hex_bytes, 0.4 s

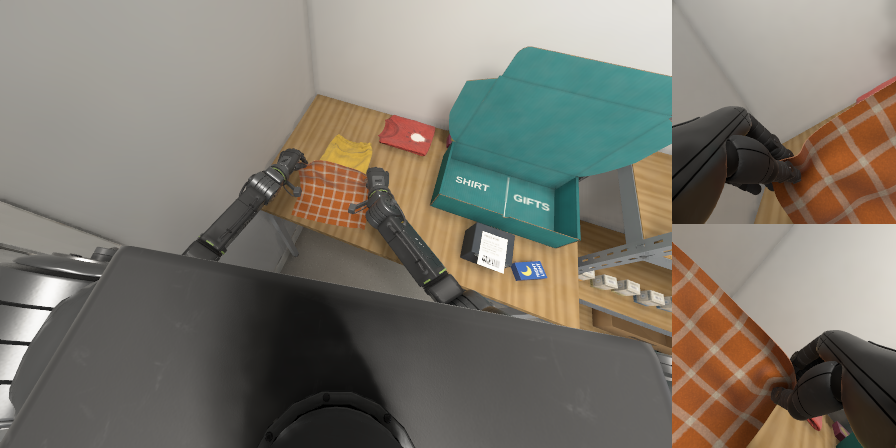R 111 615 430, 1 87 50, 2 -50 86, 0, tips 13 39 102, 17 48 105, 3 45 104, -11 42 102, -23 43 91. L -105 599 485, 32 82 46, -19 54 -82, 0, tips 13 -34 106, 18 -42 105, 7 -40 107, -10 -38 102, -23 -40 92. Base. Camera 1537, 0 91 41, 100 0 0

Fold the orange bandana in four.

80076E8BC7C48097EEFFF8008008008008008008008008008008008008008008007D28BC8AE81D7F47F6FFF800800800800800800800800800800800800800800800800800800
